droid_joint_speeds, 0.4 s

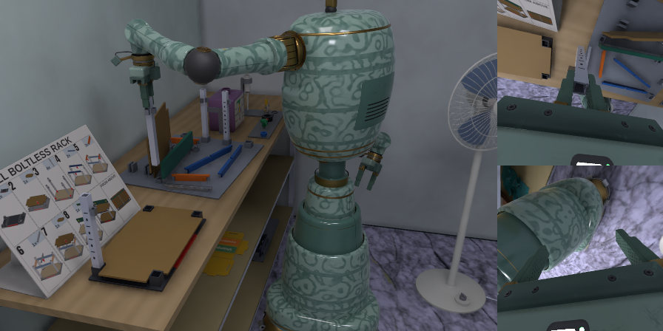R joints 22 -5 117 64 125 98 47, 77 -342 599, 0 49 -87, 1 -87 -49, 110. L joints 81 101 -67 104 -128 123 -6, 306 563 1138, 0 0 -100, 54 -84 0, 20. Torso joints 398. Base. Camera -948 1269 1566, 67 -61 -42, -67 -74 -2

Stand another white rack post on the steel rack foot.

[0.00, 0.00, 0.00, 0.00, 0.00, 0.00, 0.01, 0.00, 0.00, -0.01, 0.00, -0.01, 0.00, 0.00, 0.00, 1.00, 0.000, -0.062, 0.081, 0.094]
